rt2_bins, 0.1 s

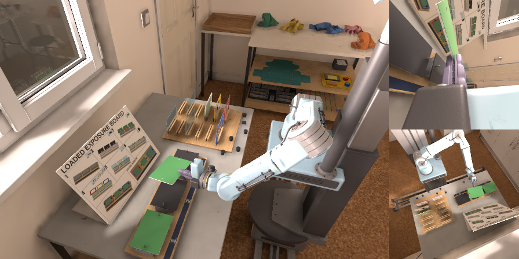R 494 415 884, 98 -16 -13, 11 -14 98, 2. Base. Camera 238 1016 1665, 24 -72 -65, -95 -31 -1

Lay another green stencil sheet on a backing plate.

0 127 134 115 123 129 138 255 128 128 128
